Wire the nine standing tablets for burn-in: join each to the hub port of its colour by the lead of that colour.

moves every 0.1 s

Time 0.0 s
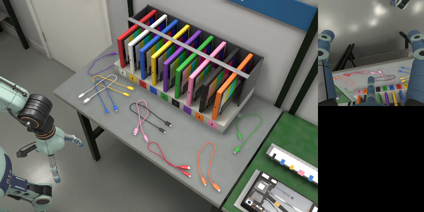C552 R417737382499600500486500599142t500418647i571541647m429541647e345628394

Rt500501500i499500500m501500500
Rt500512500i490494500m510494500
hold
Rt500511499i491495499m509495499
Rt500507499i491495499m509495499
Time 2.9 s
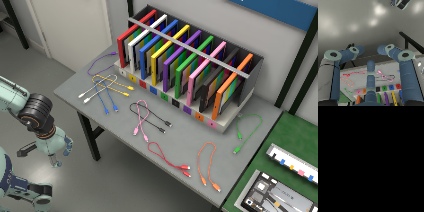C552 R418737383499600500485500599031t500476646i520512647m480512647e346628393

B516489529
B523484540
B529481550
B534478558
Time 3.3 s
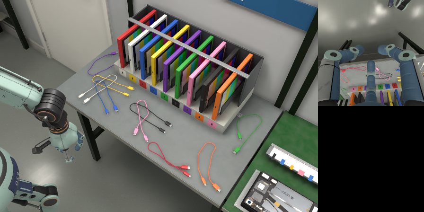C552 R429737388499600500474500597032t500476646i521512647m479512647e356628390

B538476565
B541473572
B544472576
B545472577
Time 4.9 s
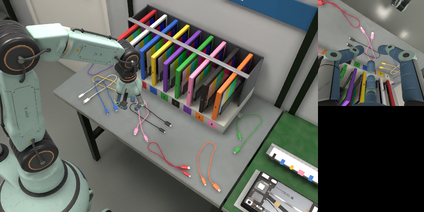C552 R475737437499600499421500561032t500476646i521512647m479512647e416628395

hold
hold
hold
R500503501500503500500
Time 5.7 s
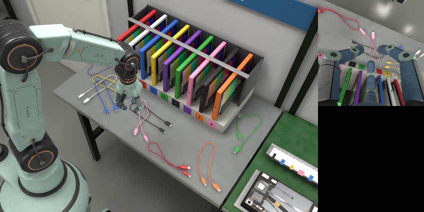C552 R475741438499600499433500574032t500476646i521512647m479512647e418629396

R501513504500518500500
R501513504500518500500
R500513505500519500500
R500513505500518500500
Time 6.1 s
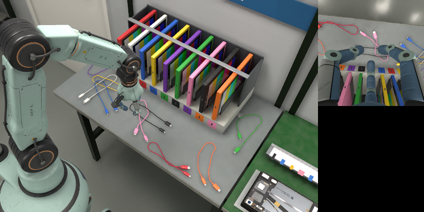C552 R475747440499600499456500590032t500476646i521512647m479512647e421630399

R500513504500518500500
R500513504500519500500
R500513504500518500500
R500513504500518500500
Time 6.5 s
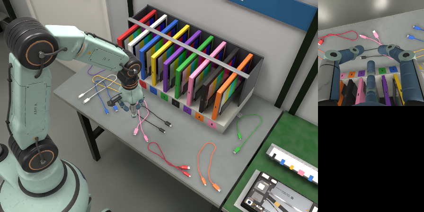C552 R475752442499600499482501598032t500476646i521512647m479512647e425631403

R499513504500518500500
R500513504500518500500
R500512504500518500500
R500513504500518500500
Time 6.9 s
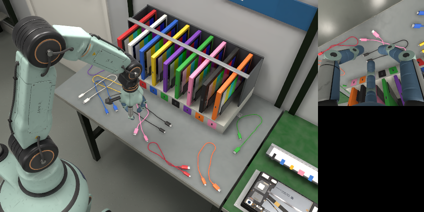C552 R475758444499600499510501600032t500476646i521512647m479512647e428633406

R500513504500518500500
R500513504501519499500
R499513504501518499500
R499513504500518500500
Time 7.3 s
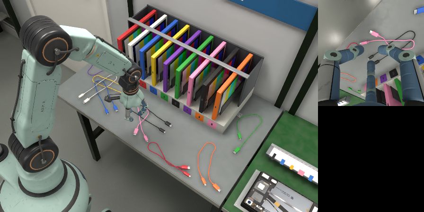C552 R475764445499600499537501593032t500476646i521512647m479512647e431635409

R500513504500518500500
R500513505500518500500
R499513504500519500500
R500512504501518500500
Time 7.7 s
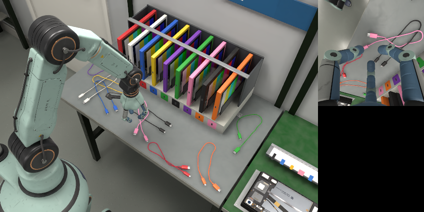C552 R474769447499600499561501579032t500476646i521512647m479512647e435638413

R500513503501518500500
R500513504500518499500
R499513504500518499500
R499513504500518500500
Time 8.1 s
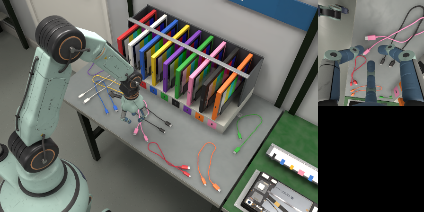C552 R474775449500600499580500560032t500476646i521512647m479512647e438640416

R499513504500518500500
R500513504501518500500
R500513503501518500500
R500510502500514500500
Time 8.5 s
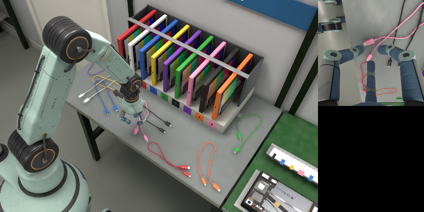C552 R474781450500600500594501535032t500476646i521512647m479512647e441644420

R499508502500510499500
R499515501
R500521500
R500520500
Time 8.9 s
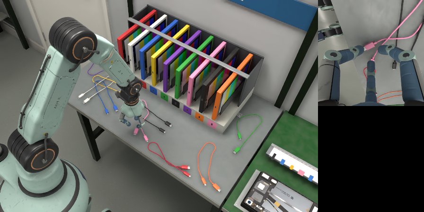C552 R474787451500600500596500527032t500476646i521512647m479512647e444647424

R500513500
R500507500
hold
hold
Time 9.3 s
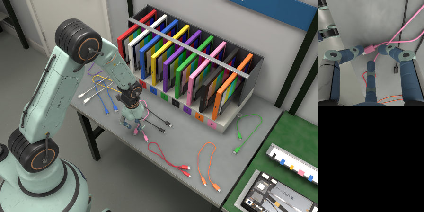C552 R474791451500600500596500527032t500476646i521512647m479512647e446650426

hold
R502500494500501500500
R503500489500502500500
R502500492
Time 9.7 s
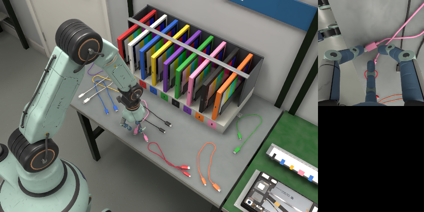C552 R475791448500600500597500525032t500476646i521512647m479512647e447649424

hold
hold
hold
R500502500
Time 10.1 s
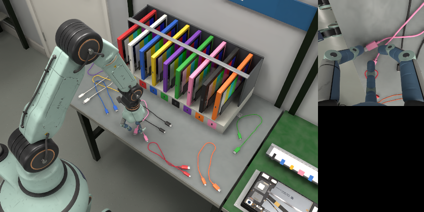C552 R475791448500600500597500525032t500476646i521512647m479512647e447649424

R500505500
R500506500
R500506500
R500505500
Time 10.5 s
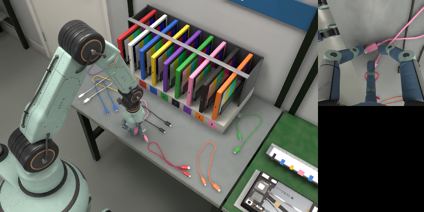C552 R475793448500600500597500525032t500476646i521512647m479512647e448651425

R500505500
R501505500
R501504500
R500503500
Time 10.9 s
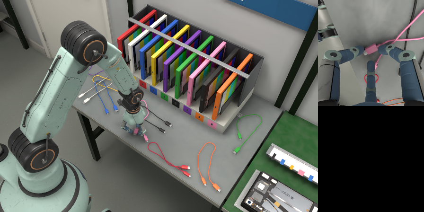C552 R475795448500600500597500525032t500476646i521512647m479512647e449652426

R500502500
R500502500
R500502500
R500503500
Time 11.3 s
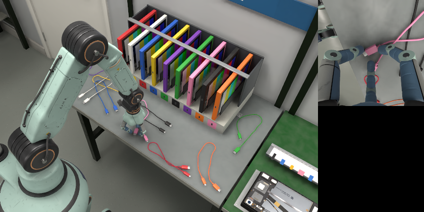C552 R475796448500600500597500525032t500476646i521512647m479512647e450653427

R500503500
R500503500
R500502500
R500502500
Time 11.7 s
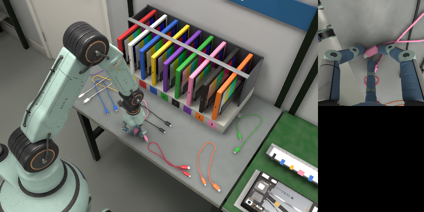C552 R475797448500600500597500525032t500476646i521512647m479512647e450654427

R500503500
R500503500
R500500500
hold
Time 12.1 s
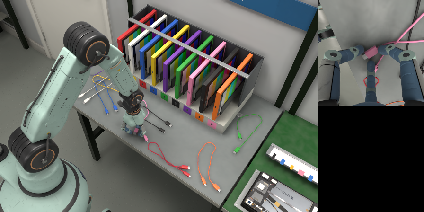C552 R475798448500600500597500525032t500476646i521512646m479512647e451654428

hold
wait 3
Rt500502500i498499500m502498500
R499500500t500505500i496497500m505497500
R499501500
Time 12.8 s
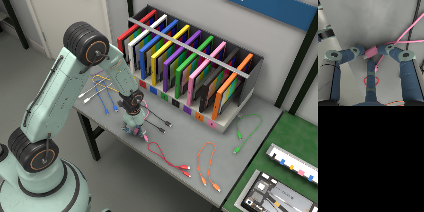C552 R475797448500600500597500525029t500478646i520512647m481511647e450654428

Rt500505500i495497500m505497500
Rt500505500i500499500m505497500
Rt500499500m505497500
Rm505497500
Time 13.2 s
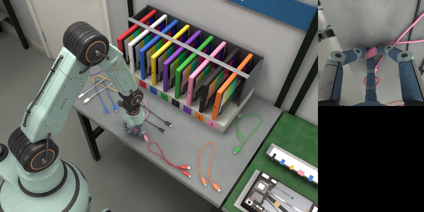C552 R475798448501600500597499525022t500481647i519512647m486508647e450654428

Rt500503499i497498499m503499499
Rt500509497i490494496m508496495
Rt500514495i484491493m514492491
Rt500514494i482489491m516490490
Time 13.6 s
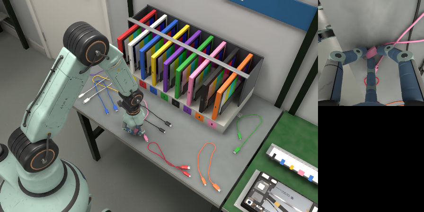C552 R475798448501600500597499525018t500483646i518511647m488507646e450654428

hold
hold
hold
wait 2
R500497499
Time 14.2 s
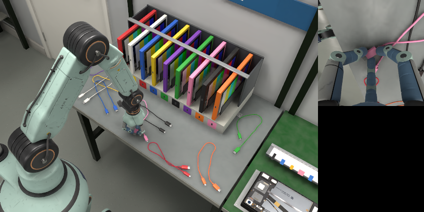C552 R475798448501600500597499525017t500483646i517510646m489507646e450654428

R501492499
R503490499500498500500t500511495i490494495m513491492
R506489499500496500500t500509496i492495496m510492494
R508489498500494500500
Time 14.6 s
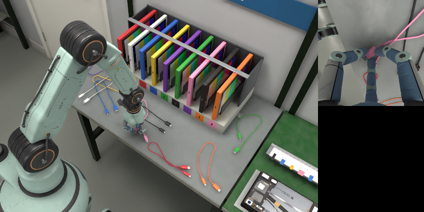C552 R476794448500600500596500528015t500483646i515509646m489508646e449651425

R510491497500492500500
R512493497500490500500
R513493497499490500500
R514493496499489500500
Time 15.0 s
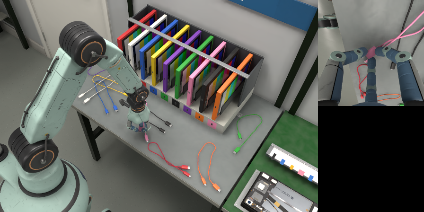C552 R481790446500600500591500541016t500483646i515509646m489508646e449650423

R516494496500488500500
R516495496500487500500
R518495496500485500500i492496496m509491494
R518495496500485500500
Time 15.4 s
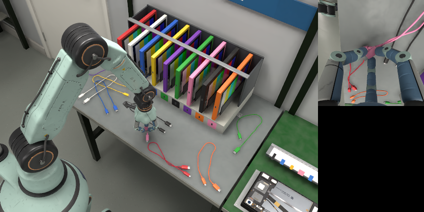C552 R488788445500600500581500559016t500483646i515509646m489508646e451650420

R520496496500485499500
R520497496500484499500
R520497496500484500500
R520498496499484500500m509490493
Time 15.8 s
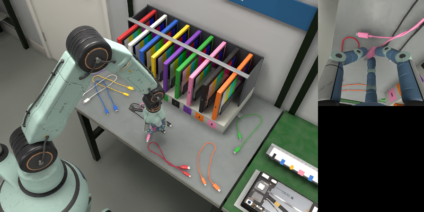C552 R496786443500600501565500576016t500483646i515509646m489508646e454651419

R521499496499483500500
R520499497500483500500
R521500496500483499500
R521501496500483499500
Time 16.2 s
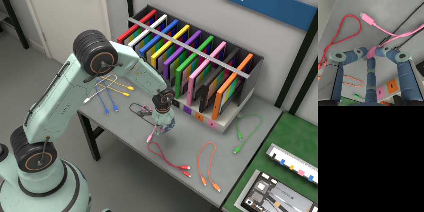C552 R506786441500600500543500590016t500483646i514509646m488508646e459654418

R520501497500483500500
R519502497500483500500
R519503497500484499500
R519503497500484499500
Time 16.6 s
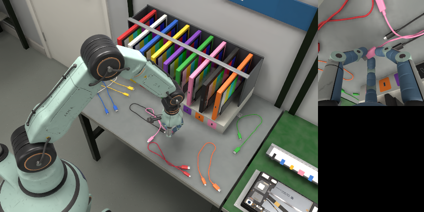C552 R514787440500600501519499598016t500483646i514509646m488508646e463658417

R518504497500484500500
R518505497500485500500
R517505497500486499500
R515505497500486499500
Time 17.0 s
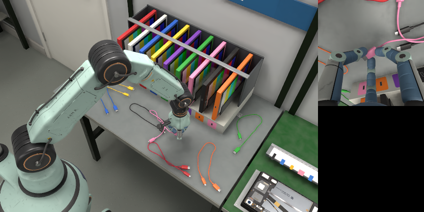C552 R522789439500600501496499600016t500483646i514509646m488508646e468662416

R514506498500487500500
R513506499500489500500i494496497m509489494
R512507498499489500500
R511507498500490499500
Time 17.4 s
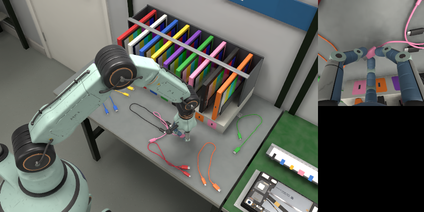C552 R528791438499600500478500597016t500483646i514509646m488507646e472667416

R509508498500492499500
R507507499500493500500
R506508499500495500500
R504508499500497500500t499510495m510489493
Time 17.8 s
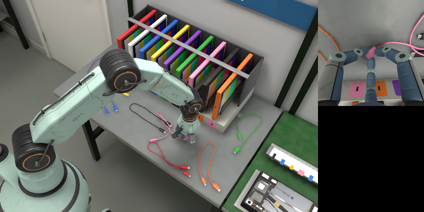C552 R531795438499600501468499595016t500483646i514509646m488507646e474670416

R501507500
R500506500
R500505500
hold
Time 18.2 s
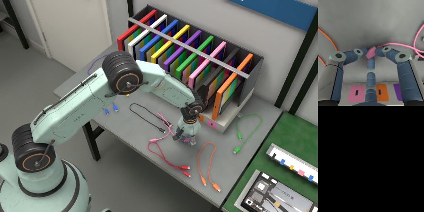C552 R532797438499600501467499594016t500483646i514509646m488507646e475672416

hold
Rt499508496i496497498m509491494
Rt500503499i499499499m503497498
Rt500499500i501501500m499501500
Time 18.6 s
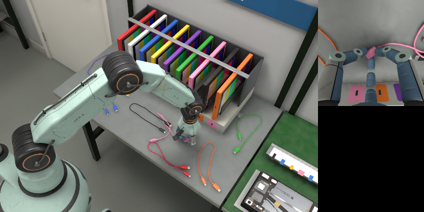C552 R532797438499600501467499594016t500483646i514509646m488507646e475672416

Rt500497500i503502500m497502500
Rt500495500i505503501m496502500
Rt500494500i508504501m492504500
Rt500496500m494503500
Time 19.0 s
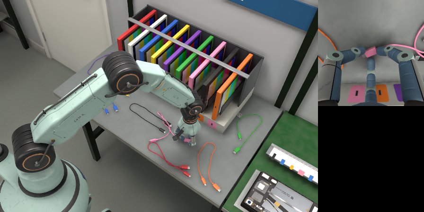C552 R532798438499600501467499594026t500478646i518511646m483510646e475672416

Ri503501501
hold
hold
R500499500
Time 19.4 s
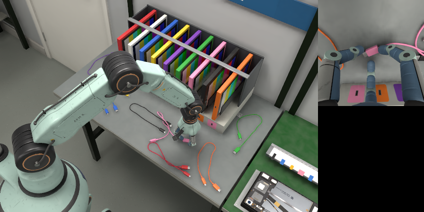C552 R532797438500600501467499594032t500476646i521512647m479512646e475672416

R500497500
R500493500
R500487500
R500483500
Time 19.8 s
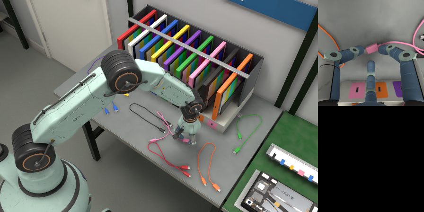C552 R532794438500600501467499594032t500476646i521512647m479512646e474670416

R500489500
R500496500
hold
hold
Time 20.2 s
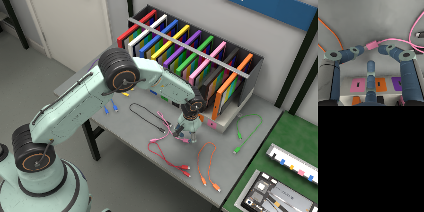C552 R532791438500600501467499594032t500476646i521512647m479512646e473668415

R498496501498498498500t500505500i495497500m504498500
R497492502495496496500
R495490503492493494500i495497500m504498500
R494493503489490493500t500505500i495497500m504497500
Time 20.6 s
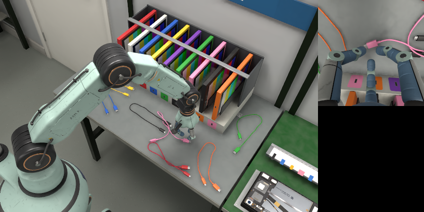C552 R530788438507599492459510591023t500481646i517510647m483510647e470665417

R493497503488488491500i496497500m504497500
R493500503489488491500t500501500i498499499m501499500
R493501503489488491500t500504498i493496497m506497497
R492500503489487491500t500500501i499499500m501500500
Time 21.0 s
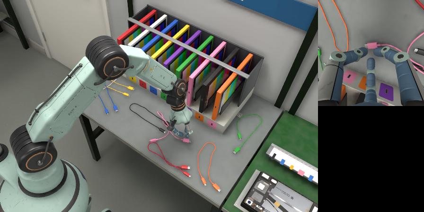C552 R528788439523595478446531579012t500485646i511507645m487507645e465663423

R492499503490487491500t500505498i494496497m506497497
R493499502490486491500t500508497i490494495m510494495
R493499502490486492500t500499500i501501501m498501501
R492499502491486492500t500497502i505503503m496502503
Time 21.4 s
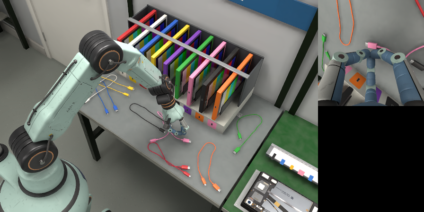C552 R525787439539587472437548561005t500488645i508504644m491505644e460662427

R492500501491486492500
R492500501491485491500
R493500501492485491500
R493499500493485492500
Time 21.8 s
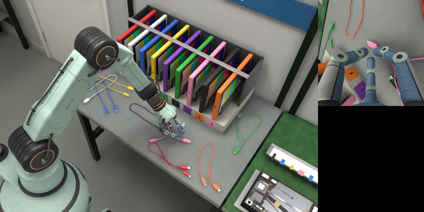C552 R522787440556578472433563539012t500485647i512507647m488507647e456661431

R493500500493485492500
R493500500494485492500
R494501500495487493500
R496502500497491495500
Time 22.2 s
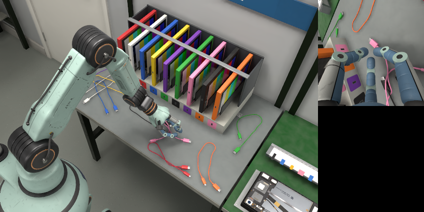C552 R520787440569569479434572520012t500485647i512507647m488507647e454661433

R499511500
R501520500
R501520499
R501513499
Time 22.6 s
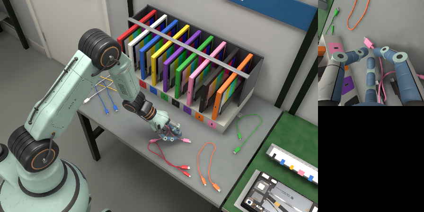C552 R520793440570569480434573519012t500485647i512507647m488507647e457667436

R500506500
R500502500
hold
hold
R501500499
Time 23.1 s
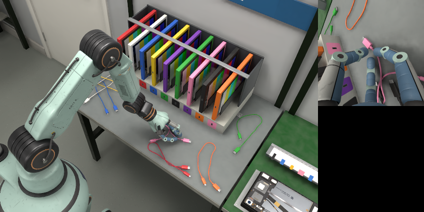C552 R520794440570569480434573519012t500485647i512507647m488507647e458668436

R503500499500499500500
R505501498
R506501498
R506500498
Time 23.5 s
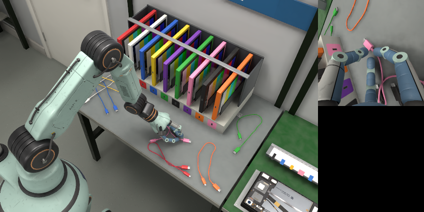C552 R522795439570569481434573518012t500485647i512507647m488507647e459668436

R505500498
R505501498
R505502498
R505503499
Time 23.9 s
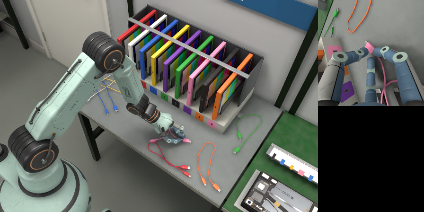C552 R524795438570569481434573518012t500485647i512507647m488507647e460669435

R505503499
R503503499
R502504499
R501503500
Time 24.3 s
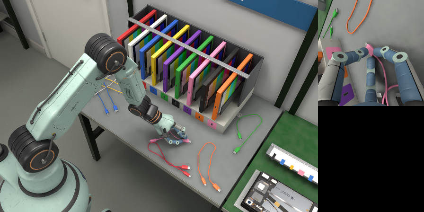C552 R526797438570569481434573518012t500485647i512507647m488507647e462670435

R500502500
R500502500
R500503500
R500503500
